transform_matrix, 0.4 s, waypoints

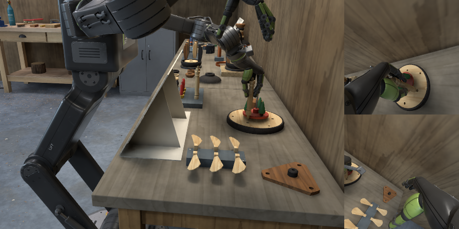R 448 -205 375, 0 0 -100, 100 0 0, 96, tips 15 -12 123, 21 106 124, 4 106 125, -13 107 122, -28 104 102. L 525 73 140, 0 -1 -100, -88 -47 0, 13, tips 15 -31 125, 24 -58 126, 6 -59 126, -9 -40 63, -22 -40 57. Base. Camera 362 -1007 464, -11 93 -36, 99 12 1
right matrix: 0.001 1.000 -0.002 0.448 1.000 -0.001 0.001 -0.205 0.001 -0.002 -1.000 0.375; gripper: 0.096; thumb: 0.015 -0.012 0.123; index: 0.021 0.106 0.124; middle: 0.004 0.106 0.125; ring: -0.013 0.107 0.122; little: -0.028 0.104 0.102
left matrix: 0.470 -0.883 0.002 0.525 -0.883 -0.470 -0.006 0.073 0.006 0.001 -1.000 0.140; gripper: 0.013; thumb: 0.015 -0.031 0.125; index: 0.024 -0.058 0.126; middle: 0.006 -0.059 0.126; ring: -0.009 -0.040 0.063; little: -0.022 -0.040 0.057
base: 0.000 0.000 0.000

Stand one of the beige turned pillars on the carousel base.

right matrix: 0.001 1.000 -0.002 0.448 1.000 -0.001 -0.001 -0.205 -0.001 -0.002 -1.000 0.375
left matrix: 0.470 -0.883 0.002 0.526 -0.883 -0.470 -0.006 0.071 0.006 0.001 -1.000 0.128; gripper: 0.000; thumb: 0.016 -0.036 0.124; index: 0.023 -0.055 0.125; middle: 0.006 -0.057 0.125; ring: -0.010 -0.040 0.063; little: -0.022 -0.040 0.056
